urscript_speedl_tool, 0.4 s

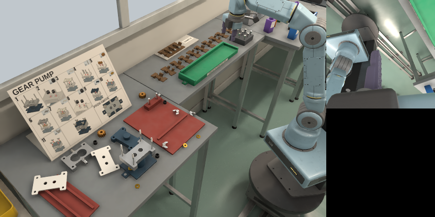R 315 645 1168, 0 100 0, -35 0 94, 72. Base. Camera 884, 0 68 73, 100 0 0

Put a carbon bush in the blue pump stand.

speedl(in_tool([0.000, 0.000, 0.000, 0.00, 0.00, 0.00]), a=5)
rq_move(0)
set_base([0.247, 0.135, -0.222])
